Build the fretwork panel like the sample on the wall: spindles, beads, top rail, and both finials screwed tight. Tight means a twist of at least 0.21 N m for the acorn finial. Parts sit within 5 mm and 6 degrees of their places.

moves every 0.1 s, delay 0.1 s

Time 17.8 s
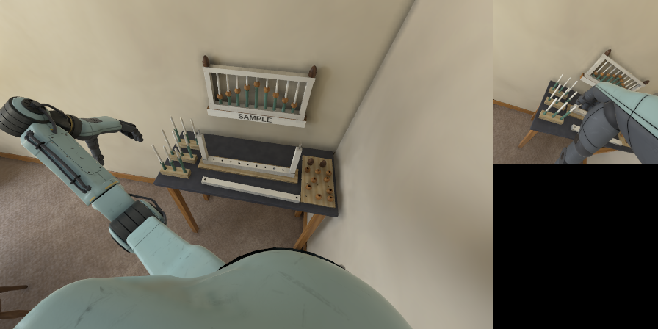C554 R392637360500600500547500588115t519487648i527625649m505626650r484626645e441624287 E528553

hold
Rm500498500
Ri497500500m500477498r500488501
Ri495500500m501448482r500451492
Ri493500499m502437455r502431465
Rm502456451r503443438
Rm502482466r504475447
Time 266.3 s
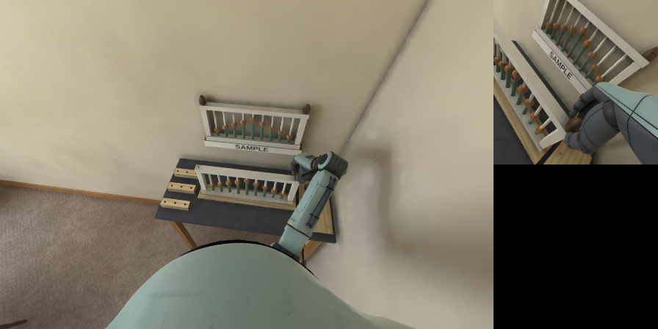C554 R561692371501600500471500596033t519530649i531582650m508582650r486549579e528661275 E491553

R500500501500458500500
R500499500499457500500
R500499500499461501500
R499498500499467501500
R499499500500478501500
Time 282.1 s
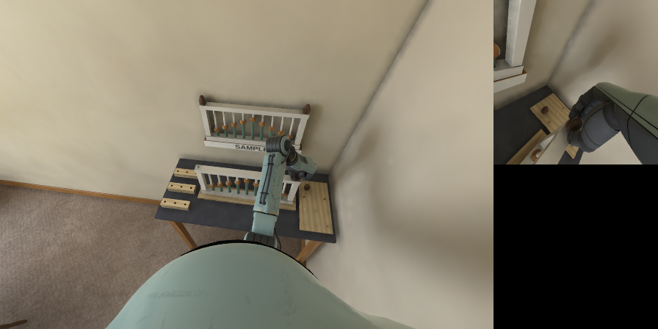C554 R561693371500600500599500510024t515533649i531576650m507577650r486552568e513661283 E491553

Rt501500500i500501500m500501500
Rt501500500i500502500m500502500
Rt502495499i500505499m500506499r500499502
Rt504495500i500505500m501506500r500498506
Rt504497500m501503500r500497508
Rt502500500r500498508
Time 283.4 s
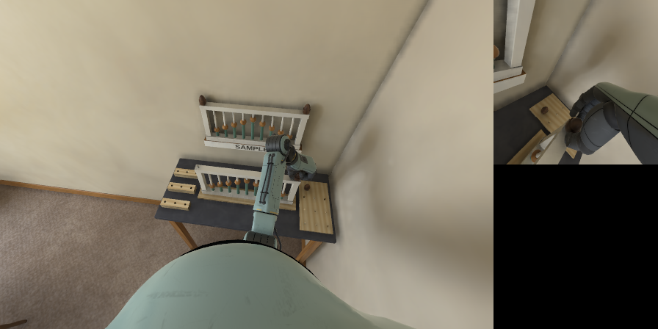C554 R561693371500600500600500509034t519529649i531583650m508583650r486548580e513661283 E491553

R501478499500485500500
R501478498500483500500
R503483495500482500500
R506491493500482500500
R508497490500482500500
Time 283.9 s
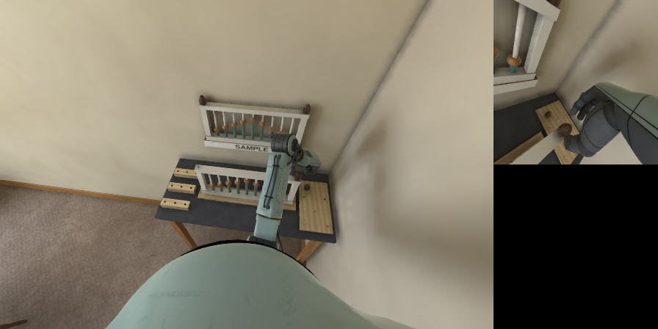C554 R561682370500600500593500537044t519525649i531588650m508588650r486548580e514662280 E491553

R508500489500482500500
R508501488500483500500
R508501488500483501500
R509501489500482500500
R509502488500482500500
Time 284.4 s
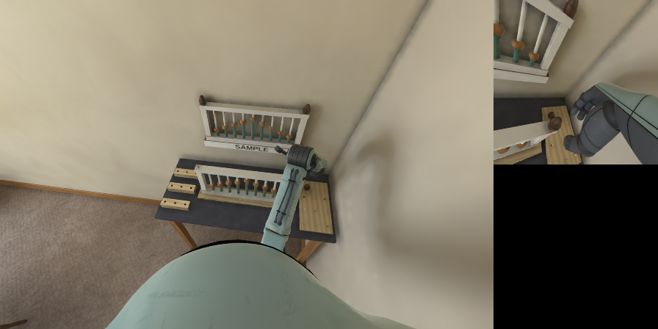C554 R566682364500600500575500566044t519525649i531588650m508588650r486548580e517666271 E491553

R509501488500483500500
R509501488500483500500
R509501489500482501500
R509501489500482501500
R509501488500483500500
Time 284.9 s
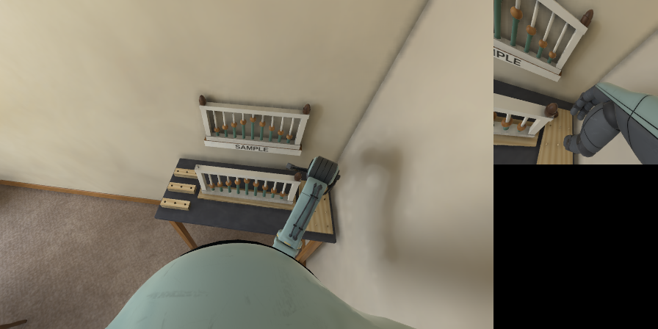C554 R571683358500600500547500588044t519525649i531588650m508588650r486548580e520667265 E491553

R508501488500483500500
R508501489500483500500
R508501490500484500500
R505501493500490501500
R502501497500496501500
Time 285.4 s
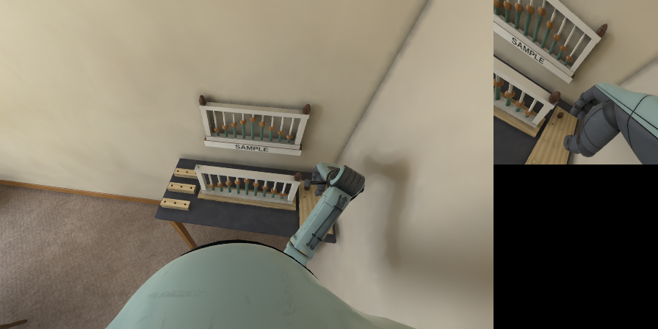C554 R575683352500600500516500599044t519525649i531588650m508588650r486548580e525666264 E491553

R500500500
hold
hold
R500504500e499504500
R500511500e499511500
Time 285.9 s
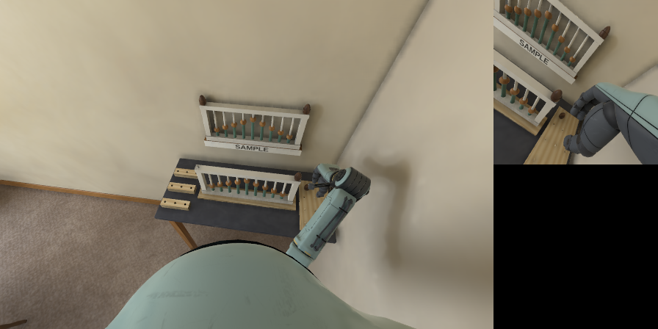C554 R576683351500600500513500599044t519525649i531588650m508588650r486548580e526666263 E491553

R500518500e499518500
R500520500e499521500
R500518500e500520500
R500511500e500513500
hold
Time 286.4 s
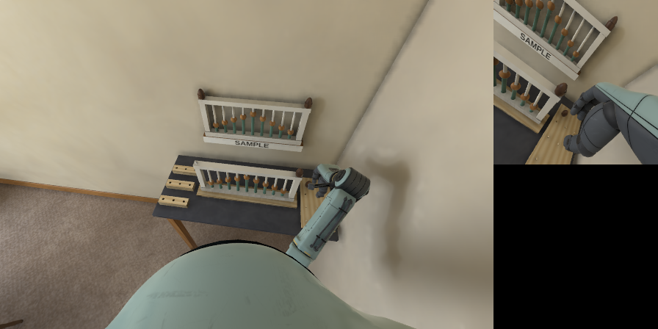C554 R576684351500600500513500599044t519525649i531588650m508588650r486548580e526666263 E491553

hold
hold
hold
R504505518500506500500
R509511536500511500500
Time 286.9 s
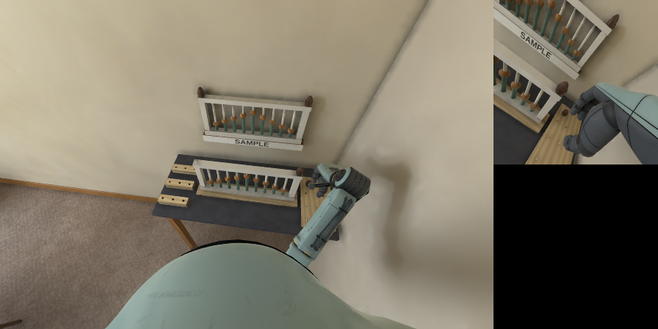C554 R576683351500600500513500599044t519525649i531588650m508588650r486548580e526666264 E491553

R511515546500514499500
R512518549500515499500
R511522547500516499500
R511527542501516499500
R511535535501515499500
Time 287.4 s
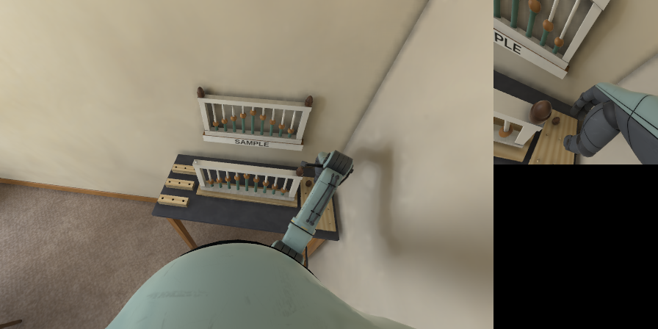C554 R581692374499600499538502593044t519524649i531588650m508588650r486548580e529661277 E491553

R510542529501513499500
R508546523502510499500
R507547517502508499500
R505545512501506499500
R503540508501504499500
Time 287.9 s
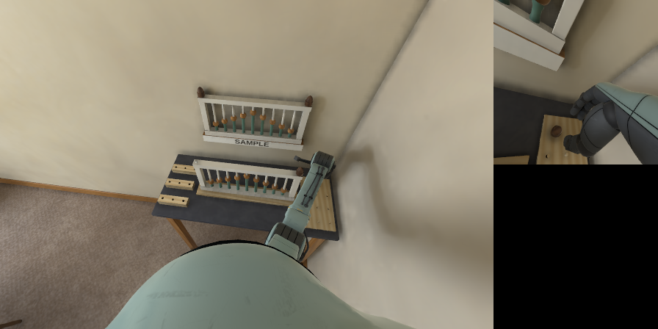C554 R587715389499600499557501582044t519524649i531588650m508588650r486548580e531655287 E491553

R502525504
R500509501501501499500
R500500500
hold
R500501499
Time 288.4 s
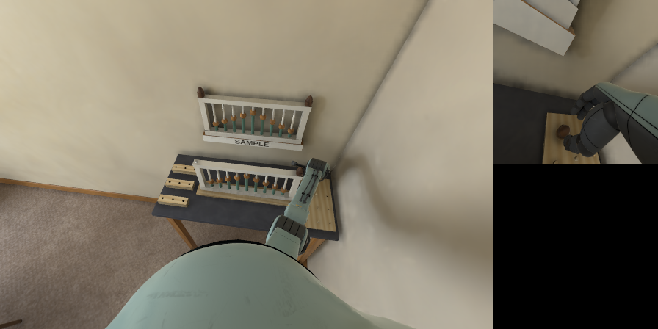C554 R588727391500600500561500579044t519524649i531588650m508588650r486548580e532652291 E491553

R500509500
R500519501
R500523501
R500522500
R500517500
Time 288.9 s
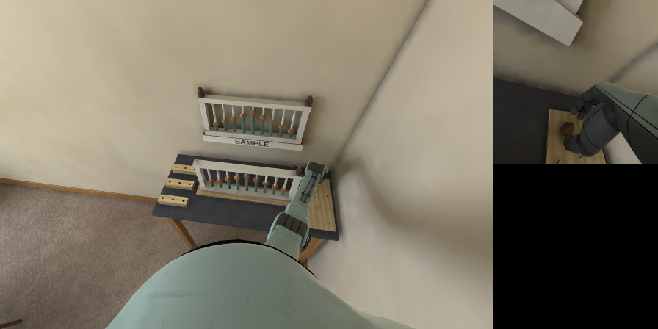C554 R588733391500600500561500580044t519524649i531588650m508588650r486548580e533650293 E491553

R500511500
hold
R500501500
hold
hold
R500500500t501503500i500498500m500499500
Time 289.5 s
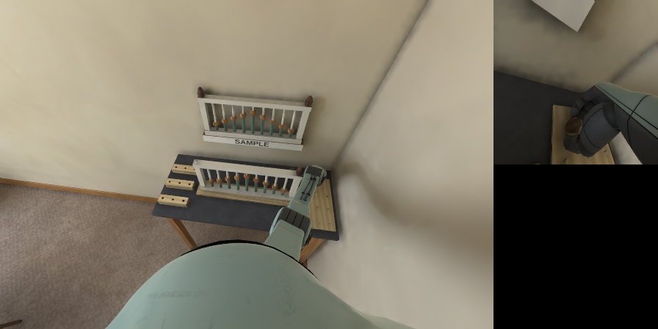C554 R588739392500600500561500579044t519524649i531588650m508588650r486548580e535648295 E491553

R500501500t501506500i500494500m500496500
Rt500506500i500494500m500495500
Rt500505500i500494500m500496500
Rt500504500i500494500m500495500
Rt500504500i500494500m500496500
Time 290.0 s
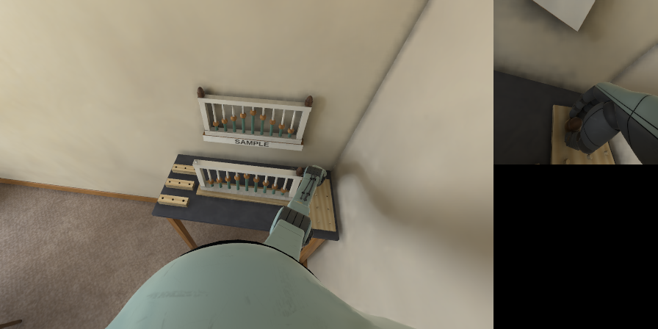C554 R588739392500600500561500579031t520531649i531580650m508583650r486548580e535648295 E491553

Rt500504500i500494500m500495500
Rt500499500i500499499m500495500
Rm500495500
Rt500502499i499497499m500501500
Rt501509498i499494499m500500499r500500499
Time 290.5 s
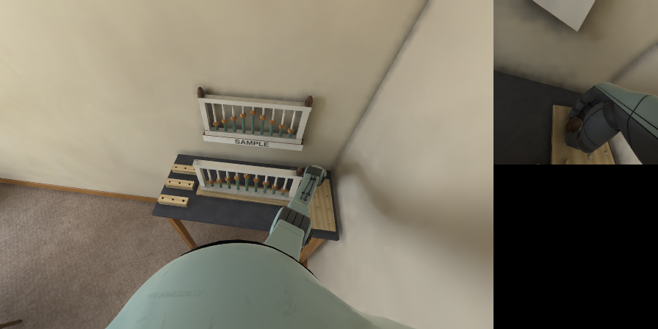C554 R588739392500600500561500579027t519531649i531577650m508576650r486548580e535648295 E491553

R500499500t501514497i499493499m500497498r500500496
R500492500t501510498
R500485500t501510498i499493498r500500496
R500482500t502511498i499492498m500496499r500500497
R499484499r500500497
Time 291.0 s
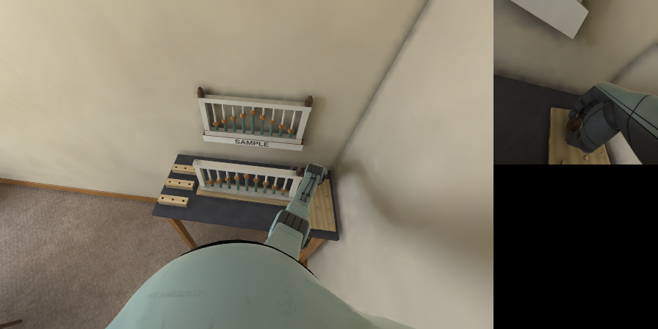C554 R588735392500600500561500579024t519533648i531576650m508577649r486548575e534649294 E491553

R500490500t502512497m500496499r500501497
Rr500501497
Ri498492498r500501497
Rt502512497m499495498r500501497
R500499500t502513497i498491497
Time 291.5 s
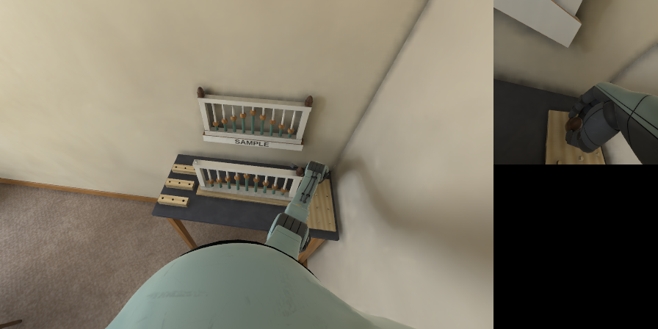C554 R588731391500600500561500579024t519534648i531577651m508577649r486550570e533651292 E491553

R499494500r500501498e500496500
R499487500r500502499e500487500
R500481500t502514497e500481500
R500479499m500495498e500480500
R500483499i499491498e500481500
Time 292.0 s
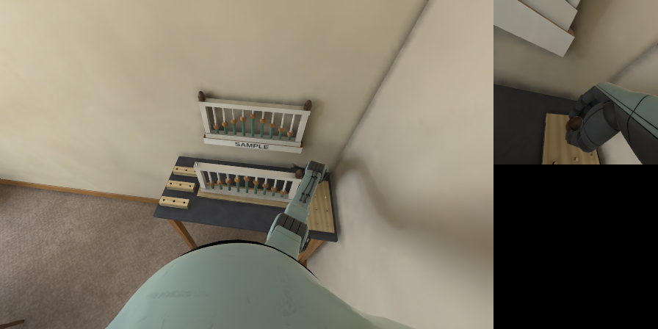C554 R588731392500600500561500579022t519535648i531576650m507576649r486552568e533652292 E491553

R500491500e500488501
Rt501514496
hold
hold
hold
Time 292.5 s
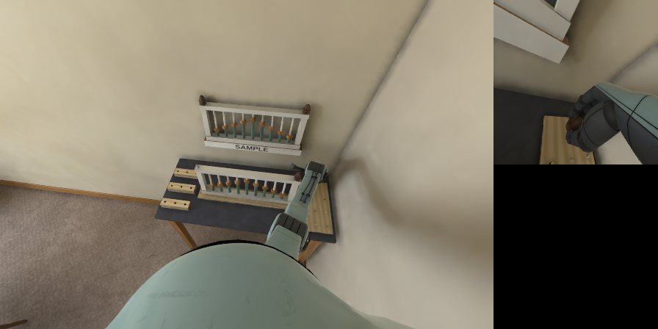C554 R588731391500600500561500579022t519535648i532575650m507576649r486552568e533651292 E491553

R485490500500492500500
R471480500500483500500
R462475500500477500500
R457472501500474500500
R455472501500474500500
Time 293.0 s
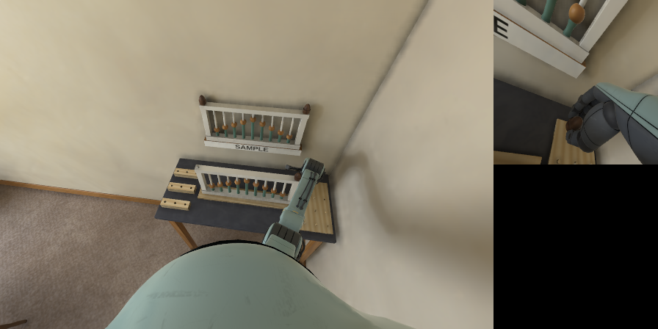C554 R575723392500600500538500593022t519535648i532575650m507576649r486552568e529656287 E491553

R455473501500474501500
R455474502499473501500
R454474501499473501500
R453474501500473501500
R453475501500473501500
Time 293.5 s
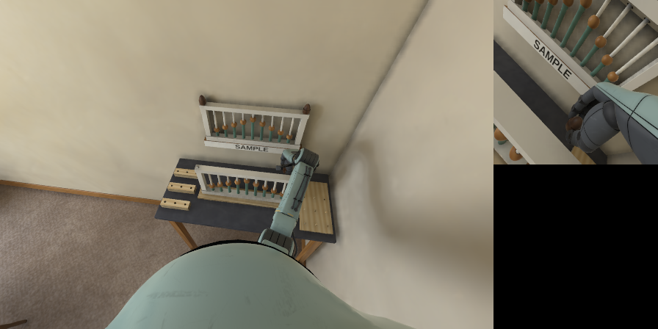C554 R550708392501600500488500599022t519535648i532575650m507576649r486552568e523659283 E491553

R453476501499473501500
R452478501499473501500
R451480500499473501500
R451482500499474501500
R450484500500474501500
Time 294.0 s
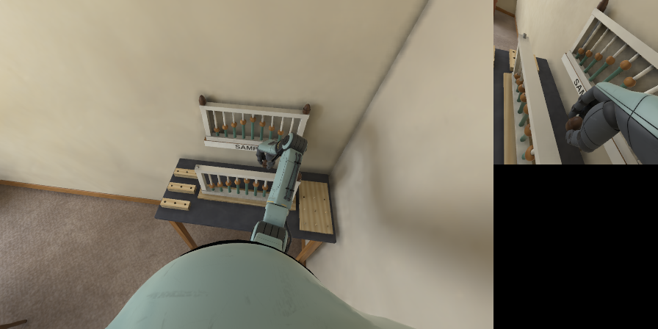C554 R523696391501600500441500581022t519535648i532575650m507576649r486552568e520657289 E491553

R448486499500473501500
R448487498499473501500
R448489498499474501500
R448490497499474501500
R448491496499473501500
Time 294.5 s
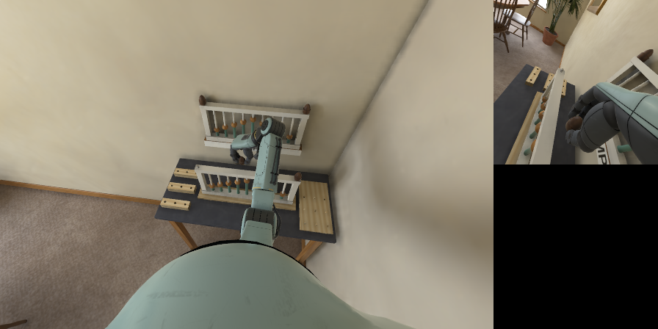C554 R495689390501600500409500542022t519535648i532575650m507576649r486552568e513652298 E491553

R448492496500473501500
R448493496500474501500
R448493495500474500500
R448493495500474500500
R450494495499475501500
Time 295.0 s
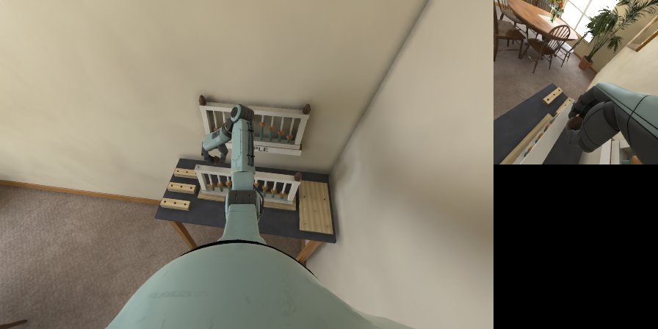C554 R466685387501600501400501492022t519535648i532575650m507576649r486552568e501643309 E491553

R454496495499477501500i498490497
R466498496500481500500
R479502497500485500500
R490507499500486501500
R496510500500486501500
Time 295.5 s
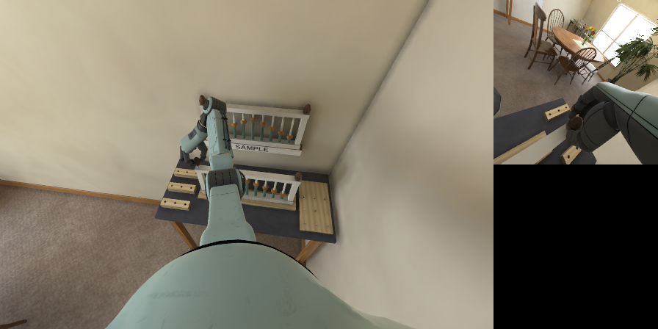C554 R447685385500600500411500455022t519535648i532575650m507576649r486552568e489630318 E491553

R499507500500492500500
hold
hold
hold
R501501500
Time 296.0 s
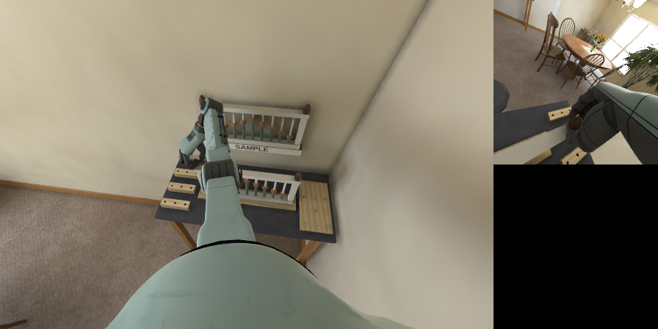C554 R447688385500600500415500447022t519535648i531575650m507576649r486552568e486625322 E491553

R502503501
R501506502
R500507501
R500505500
R500501500501499500500
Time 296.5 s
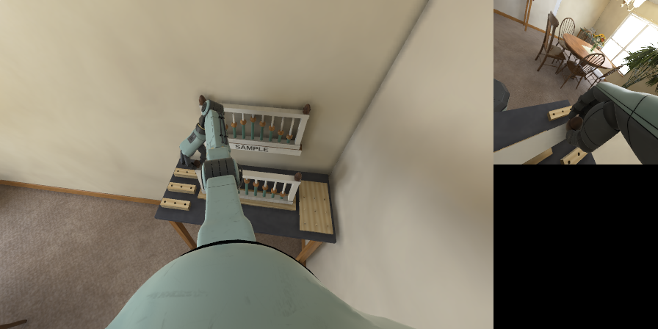C554 R447690385500600500415500447022t519535648i531575650m507576649r486552568e486624322 E491553

hold
R500500500500500500500
hold
R500500500500501500500
R500502500500506500500
R500503500500512500500
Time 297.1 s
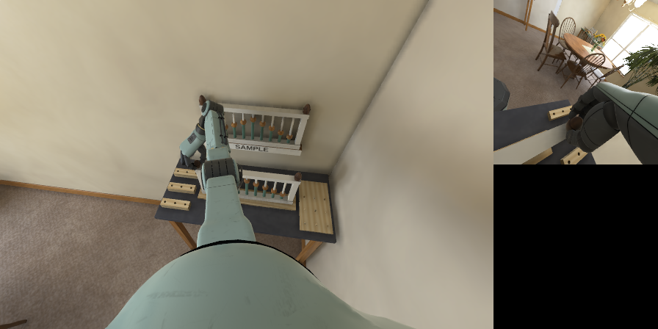C554 R447690385500600500415500447022t519535648i532575650m507576649r486552568e486624322 E491553

R501503500500518500500
R501501500500523501500
R500501500500526500500
R500501500500530500500
R500500500501533500500
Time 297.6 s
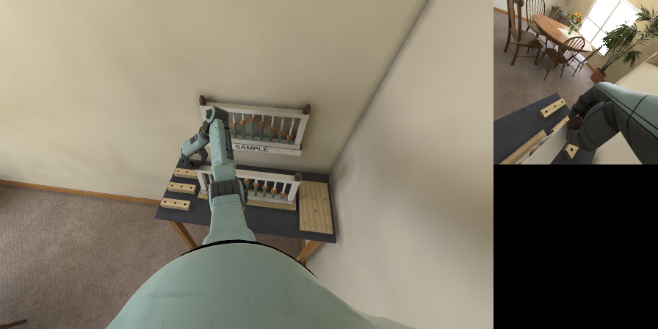C554 R447691385500600499402500481021t519535648i532575650m507576649r486552568e490638312 E491553

R500500499501535500500
R500500499500537500500
R500501500500537500500
R500501500500537500500
R500500500501536500500
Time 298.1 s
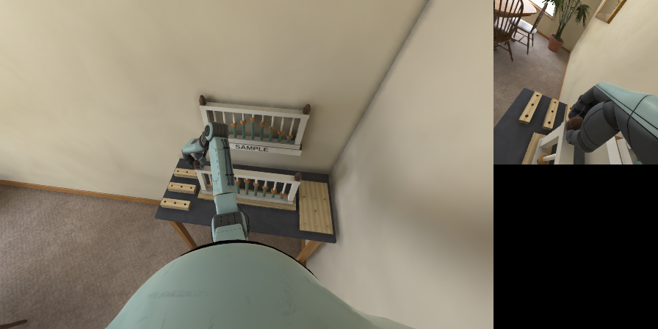C554 R447691385500600500412500547021t519535648i532575650m507576649r486552568e492655294 E491553

R500500500501535500500
R500501500500534500500
R500501500500533499500
R500500500500533499500
R499499500500533500500
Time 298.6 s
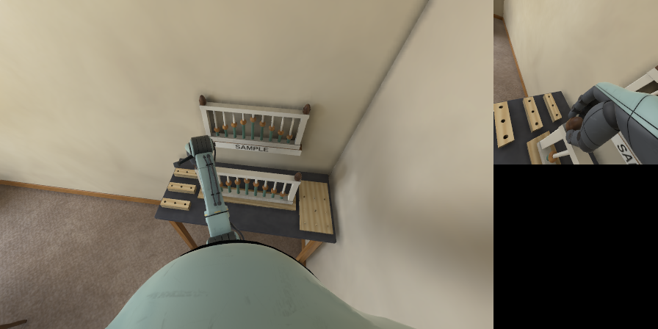C554 R447692385500600500460500592021t519535648i532575650m507576649r486552568e488661282 E491553

R499499500500533499500
R500499500500534499500
R500499500500535499500
R500499501499536499500
R500499501499537500500
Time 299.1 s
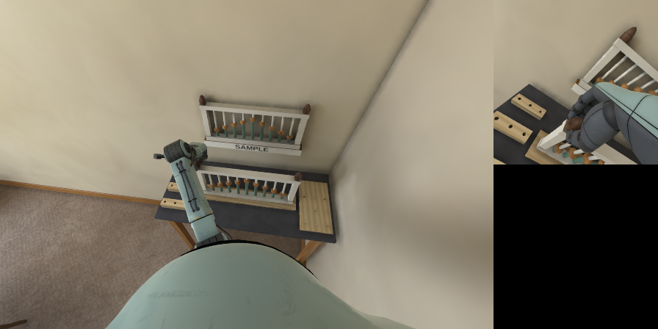C554 R446692385500600501524499597022t518535648i532575650m507576649r486552568e481660281 E491553

R500499500500538500500
R500499500499538499500
R500499501499539500500
R500499501499538500500
R500499500499533500500t504514497i497491497m501495499
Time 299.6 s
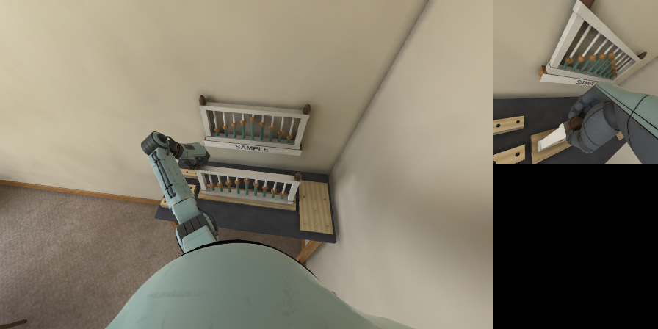C554 R446692386500600501583500556021t518535648i532574650m507576649r486552568e468649292 E491553

R500499501499530500500
R500499501499529500500
R500500501499525501500
R500500501500521501500
R500499501500518501500
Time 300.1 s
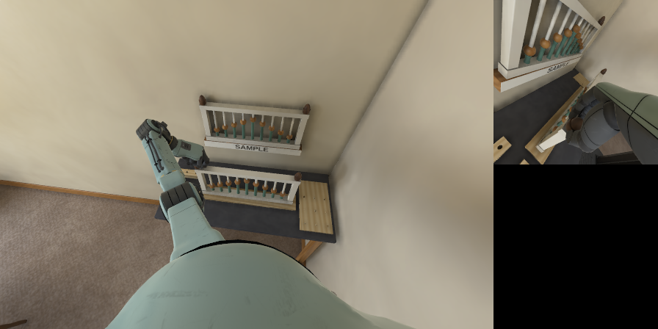C554 R447692386501600500600499502022t519534649i531575650m508576649r486552568e460631307 E491553

R500499501499516501500
R500499501499510501500
hold
R500499500
hold
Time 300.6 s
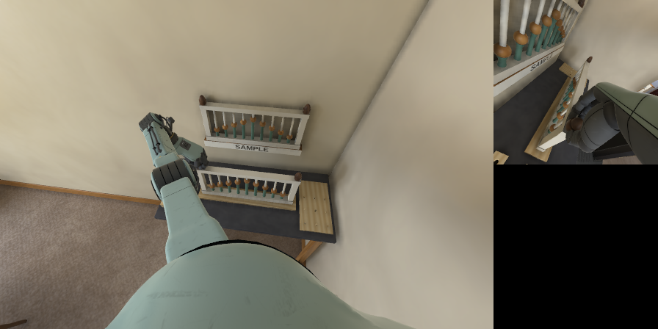C554 R447692386501600500598499478022t519534649i531575650m508576650r486552568e458619315 E491553

hold
R500500500500499500500t502511497i499493498m500496498
R500500500500497500500t501504499i500498499m500499499
R500499501500493500500t500499500i500501500m500501500
R500499501500488501500
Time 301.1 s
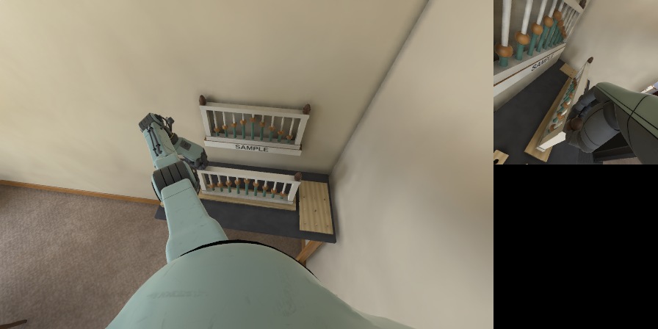C554 R447692386500600500598500481023t519534649i531575650m508576649r486552568e458620314 E491553

R500500501500483501500t500499500i499501500m500501500
R500500500500478500500
R499500499500475500500t500498500i500503500m500502500
R500501498501473500500t499496500i500504500m500504500
R500501499501470500500
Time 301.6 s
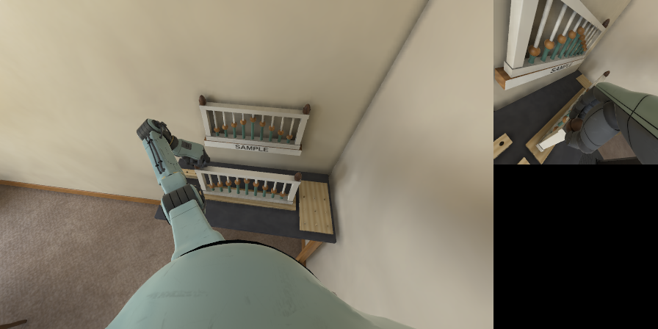C554 R446691386500600499599500516028t519531649i530577650m508579650r486552568e462636304 E491553

R501500500500468500500t500499500i500503500r500499503
R501500500500465500500r500498506
R501501500500463500500t501502500r500499506
R500501499501462500500r500499506
R500500499501462500500t500501500r500499505
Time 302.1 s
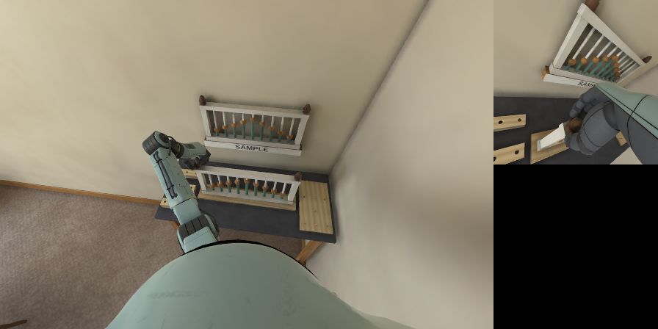C554 R447692386500600499569501572034t519529649i530582650m508582650r486550573e472653289 E491553

R500500500500463500500r500498505
R500500500500464501500
R500501500500465501500
R500501500500465501500
R500501500500465501500
